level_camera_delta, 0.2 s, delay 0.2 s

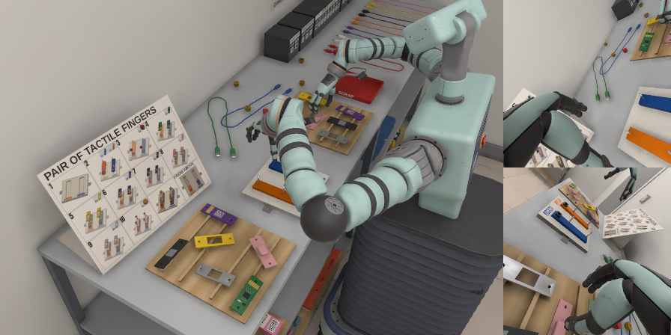R 249 901 1286, -4 100 3, -78 -2 -62, 47, tips 12 10 104, 17 69 105, 3 69 105. L 42 796 945, 0 100 0, 58 0 -82, 81, tips 13 10 103, 18 -89 104, 3 -90 105. Base. Camera 1847, 1 68 74, 100 -1 0

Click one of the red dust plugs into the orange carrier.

R534496578497514496501t500500500i500501501m500500500 L500500500500500500500
